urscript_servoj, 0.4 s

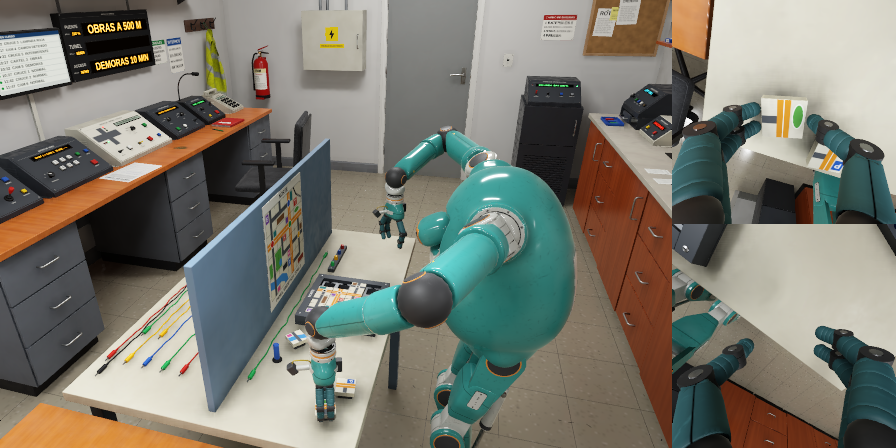R joints 63 86 -68 134 -98 76 -69, 308 -283 118, 0 0 -100, 69 -72 0, 68, tips 0 -43 146, 12 42 146, -12 42 147. L joints 63 92 -86 109 -94 57 -38, 348 440 35, -1 2 -100, 32 -95 -2, 51, tips 0 34 145, 12 -34 147, -12 -34 147. Torso joints 487. Base. Camera 85 1243 910, 25 -87 -43, -96 -27 -1
servoj([1.1067, 1.4935, -1.1845, 2.3468, -1.7032, 1.3241, -1.2003]) # right
rq_move(118) # right
set_thumb([0.000, -0.043, 0.146]) # right
set_index([0.012, 0.042, 0.146]) # right
set_middle([-0.012, 0.042, 0.147]) # right
servoj([1.0976, 1.5975, -1.5077, 1.9029, -1.6395, 0.9939, -0.6634]) # left
rq_move(152) # left
set_thumb([0.000, 0.034, 0.145]) # left
set_index([0.012, -0.034, 0.147]) # left
set_middle([-0.012, -0.034, 0.147]) # left
set_torso([0.487])
set_base([0.000, 0.000, 0.0000])

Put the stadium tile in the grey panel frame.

servoj([1.1070, 1.4943, -1.1841, 2.3472, -1.7030, 1.3241, -1.2000]) # right
set_index([0.012, 0.043, 0.146]) # right
servoj([1.0944, 1.5947, -1.5083, 1.9015, -1.6438, 0.9901, -0.6609]) # left
rq_move(196) # left
set_thumb([0.000, 0.018, 0.142]) # left
set_index([0.012, -0.021, 0.144]) # left
set_middle([-0.012, -0.020, 0.144]) # left
